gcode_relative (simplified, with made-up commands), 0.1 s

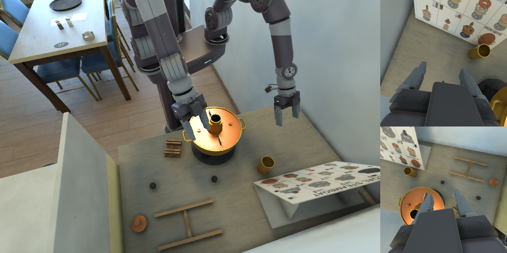R 507 -210 348, 48 5 -88, 13 -99 2, 54. L 579 212 178, 50 -4 -87, -9 -100 0, 84. Base. Camera 795 -389 877, -50 26 -83, 52 85 -5

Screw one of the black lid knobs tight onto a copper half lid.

T1 G91 G1 X5.9 Y0.8 Z-19.2 A-0.8 B1.6 C3.7 S53.8
